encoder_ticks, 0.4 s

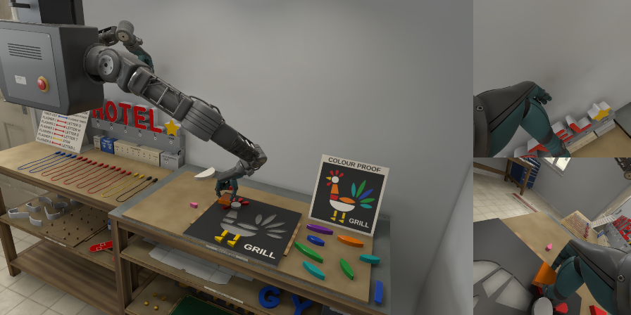R joints -11 70 -18 74 112 -77 -127, 295 -533 77, 1 1 -100, -20 98 1, 20, tips 15 23 124, 14 70 125, 7 45 63, -10 42 56. L joints 82 31 -67 110 53 -98 68, 540 61 481, 0 0 -100, -100 0 0, 96, tips 15 12 123, 21 -106 124, 4 -106 125, -13 -107 122. Torso joints 596. Base. Camera -759 -1003 737, 85 35 -38, 41 -91 7
1928,2841,1845,2890,3317,1176,605,20,15,23,124,14,70,125,7,45,63,-10,42,56,2977,2403,1282,3295,2651,934,2821,96,15,12,123,21,-106,124,4,-106,125,-13,-107,122,596,0,0,2048

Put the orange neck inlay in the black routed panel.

1938,2827,1831,2772,3337,1149,506,5,16,38,121,17,55,122,7,44,64,-10,42,56,2978,2402,1282,3295,2651,932,2821,96,15,12,123,21,-106,124,4,-106,125,-13,-107,122,596,0,0,2048
